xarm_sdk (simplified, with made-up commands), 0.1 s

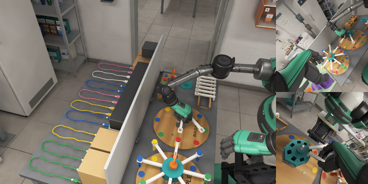R 454 30 146, -4 0 -100, -100 -1 4, 6, tips 15 35 124, 24 56 125, 6 57 126, -10 43 56, -22 42 51. L 267 355 417, 0 0 -100, -94 35 0, 46, tips 15 -16 125, 21 -77 126, 4 -77 125, -12 -78 122, -28 -80 109. Base. Camera 451 790 1023, 22 -70 -68, -96 -29 -1
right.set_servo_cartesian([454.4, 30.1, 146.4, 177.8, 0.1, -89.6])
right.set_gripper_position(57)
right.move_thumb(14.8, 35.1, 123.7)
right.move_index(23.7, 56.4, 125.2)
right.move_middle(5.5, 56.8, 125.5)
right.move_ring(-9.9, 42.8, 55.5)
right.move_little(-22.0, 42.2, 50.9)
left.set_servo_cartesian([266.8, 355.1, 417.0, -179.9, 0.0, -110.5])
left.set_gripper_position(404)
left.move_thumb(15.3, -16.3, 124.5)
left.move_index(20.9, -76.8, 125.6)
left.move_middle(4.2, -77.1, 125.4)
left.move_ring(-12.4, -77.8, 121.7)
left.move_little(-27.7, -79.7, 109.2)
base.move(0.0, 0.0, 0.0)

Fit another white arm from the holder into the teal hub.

right.set_servo_cartesian([454.7, 30.1, 136.6, 178.0, -0.3, -89.6])
right.set_gripper_position(0)
right.move_thumb(17.2, 56.3, 115.6)
right.move_index(21.6, 45.1, 120.8)
right.move_middle(5.2, 46.8, 121.0)
right.move_ring(-10.1, 42.6, 55.7)
right.move_little(-21.6, 42.1, 50.9)
left.set_servo_cartesian([266.9, 355.4, 417.0, -179.9, 0.0, -110.5])
left.set_gripper_position(409)
left.move_thumb(15.3, -16.2, 124.5)
left.move_index(21.0, -76.7, 125.6)
left.move_middle(4.1, -76.3, 125.4)
left.move_ring(-12.4, -77.6, 121.6)
left.move_little(-27.6, -80.2, 109.3)
base.move(0.0, 0.2, 0.0)
